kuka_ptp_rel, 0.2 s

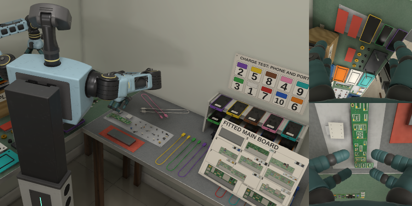R joints 78 34 -105 90 -100 69 79, 476 -142 916, -1 0 -100, -94 35 0, 30, tips 19 -24 109, 19 23 109, -19 23 109, -19 -23 109. L joints 116 73 -102 113 101 -98 130, 418 320 1177, 0 0 -100, 0 -100 0, 112, tips 19 66 131, 19 -66 131, -19 -66 131, -19 66 131. Torso joints 821. Base. Camera -1015 -670 1982, 83 18 -53, 25 -96 7

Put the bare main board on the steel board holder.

R: PTP_REL {A1 -2.08, A2 -1.26, A3 -0.57, A4 -2.66, A5 -1.00, A6 -1.93, A7 -0.65}
R: GRIP(30.3)
L: PTP_REL {A1 0.01, A2 0.04, A3 0.01, A4 0.06, A5 0.00, A6 -0.01, A7 0.02}
